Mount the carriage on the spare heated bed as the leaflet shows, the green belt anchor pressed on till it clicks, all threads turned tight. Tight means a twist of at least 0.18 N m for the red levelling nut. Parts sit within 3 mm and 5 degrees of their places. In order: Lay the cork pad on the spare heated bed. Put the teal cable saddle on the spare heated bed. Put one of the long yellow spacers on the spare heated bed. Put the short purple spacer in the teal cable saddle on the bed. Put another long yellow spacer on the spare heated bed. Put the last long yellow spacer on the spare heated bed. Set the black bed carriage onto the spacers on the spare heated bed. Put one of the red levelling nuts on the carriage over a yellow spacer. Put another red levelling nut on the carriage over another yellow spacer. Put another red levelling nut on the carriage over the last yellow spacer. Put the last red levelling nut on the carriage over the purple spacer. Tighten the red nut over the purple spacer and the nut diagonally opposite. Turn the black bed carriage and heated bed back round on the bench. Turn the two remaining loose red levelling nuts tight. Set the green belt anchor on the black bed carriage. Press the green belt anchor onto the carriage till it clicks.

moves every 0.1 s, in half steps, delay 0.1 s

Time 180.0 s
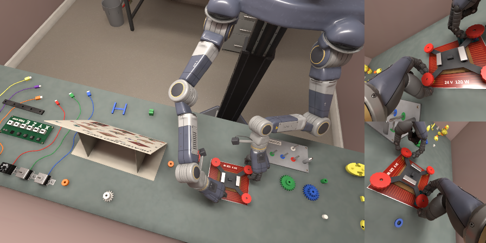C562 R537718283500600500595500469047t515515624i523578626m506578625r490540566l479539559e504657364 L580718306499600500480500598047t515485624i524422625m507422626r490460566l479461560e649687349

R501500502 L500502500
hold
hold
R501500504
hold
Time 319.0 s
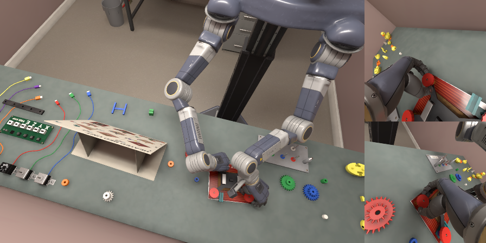C562 R542718311500600500594500535037t514520625i524572626m507573625r490540566l479539559e499664371 L577718276500600500423500564039t515482624i524429626m506427626r490460566l479461560e621676338

R501498502498518499500t502517496l501500497 L501498504500520500500t500490499i499504499l501500497
R501498502498544499500t502517496i499490498m500490497r500500497e477522537 L501498502500546500500t500490498i500506499r500500497l501499497
R499498502500580500500r500500497l501501498 L502498501500580500500t500489498m500506498r500500497l501499497
R499498502500600500500l500500498 L501498502499600502500t500488498i499507499m500507498r500500497e589534525
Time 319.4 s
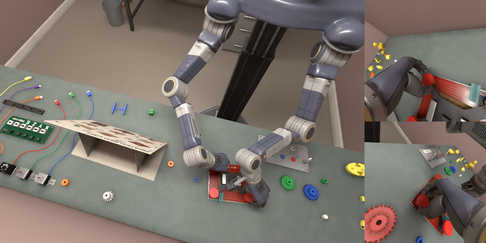C562 R542718311500600500600500509035t515522624i524571625m506572625r490540562l479539556e496667376 L577718276500600500443500582036t515480624i524429625m507428625r490460563l479460556e625678339

R501500502499606502500i498490498r500500497l500500498 L503498503499606502500t500487498r500500497l500500498
R501500502500606500500 L503500503500606500500t500485497i499508498m499508498r500500497l500500498
R501498502500606500500t503517496r500501497l500501498 L501500502500606500500t500484497i499509498m499509498l500500498e569502515
R501498502500604500500 L501498502500604500500t500483496r500499498l500499498
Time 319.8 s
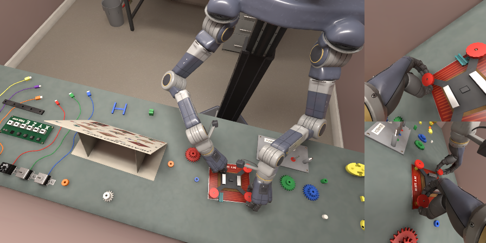C562 R542718311500600500576500435035t515522624i524571625m507572625r490540559l479540553e494679395 L577718277500600500519500598035t516479624i524429625m506429625r490460559l479460553e644685345

R502498501500600500500 L502498501499600502500
R502498501500598500500m499491498r500501499l500501499 L502500501501596502500r500499499l500499499
R501498502500598500500 L504500501502596501500
R501498502500598500500e546514477 L504500501500598500500r499499499l500499499
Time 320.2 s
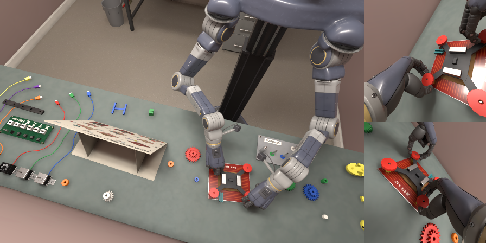C562 R542718311500600500510500401035t515521624i524571625m506572625r490541557l478541552e504689404 L576718277501600500581500559035t516479624i524429625m506429625r490459557l478459552e654681343

R499498502499598502500r500501499 L502500499502598501500
R499498502499600502500 L502500499502600501500
R499498502500600500500 L502498501502600501500t499484496r500499499
R500498500500594500500e536476421 L502498501502594501500
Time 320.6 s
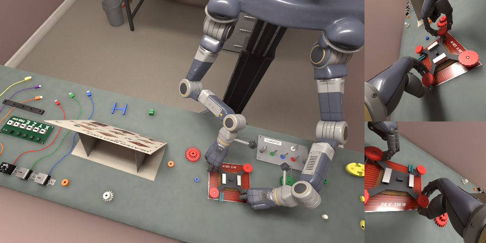C562 R542718311500600500440500420035t516521624i524571625m506571625r490542556l478542551e514691397 L577718277500600500599500487035t517479624i524428625m506429625r490458556l478458551e651670332

R500498500499560502500 L502498501500560500500
R499498502500522500500 L502496501500522500500
L501496504
Rt500518496r499501499 Lt498484497i499510498
